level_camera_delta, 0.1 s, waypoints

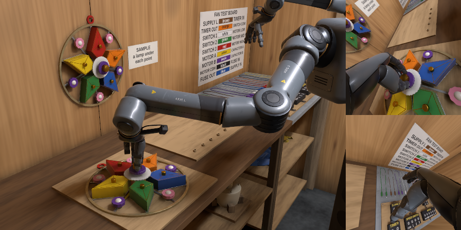R 383 242 1568, 0 100 0, -30 0 95, 96, tips 17 -13 122, 29 106 123, 6 107 125, -18 107 121. L -107 500 883, -2 100 -2, 9 -1 -100, 20, tips 17 -29 123, 25 -65 124, 6 -66 124, -14 -43 56. Base. Camera 586, 0 36 93, 100 0 0

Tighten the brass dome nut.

R500501501 L500500502499603498486t500492498i500503499m500504499r500500500 B500500500
